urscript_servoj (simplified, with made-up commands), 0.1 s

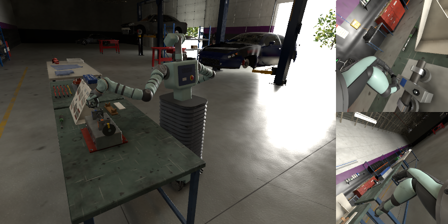R joints -6 73 -24 111 23 35 97, 402 -275 149, 21 98 -5, 98 -20 9, 81, tips 13 -10 103, 18 89 104, 3 90 105. L joints -36 51 70 87 84 -87 32, 120 778 184, 0 0 -100, -56 -83 0, 1, tips 15 -28 90, 15 -47 91, 6 -38 53. Torso joints 228. Base. Camera -1099 1230 666, 66 -64 -38, -69 -72 2
right: servoj([-0.1090, 1.2760, -0.4113, 1.9416, 0.4076, 0.6137, 1.7007])
right: rq_move(0)
right: set_thumb([0.013, -0.010, 0.103])
right: set_index([0.018, 0.089, 0.104])
right: set_middle([0.003, 0.090, 0.105])
left: servoj([-0.6196, 0.8932, 1.2255, 1.5181, 1.4743, -1.5139, 0.5521])
left: rq_move(251)
left: set_thumb([0.015, -0.028, 0.090])
left: set_index([0.015, -0.047, 0.091])
left: set_middle([0.006, -0.038, 0.053])
set_torso([0.228])
set_base([0.000, 0.000, 0.0000])

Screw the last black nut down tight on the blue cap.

left: servoj([-0.6131, 0.8935, 1.2119, 1.5089, 1.4660, -1.5094, 0.5479])
left: rq_move(255)
left: set_thumb([0.016, -0.032, 0.088])
left: set_index([0.016, -0.042, 0.089])
set_base([0.000, 0.000, -0.0001])
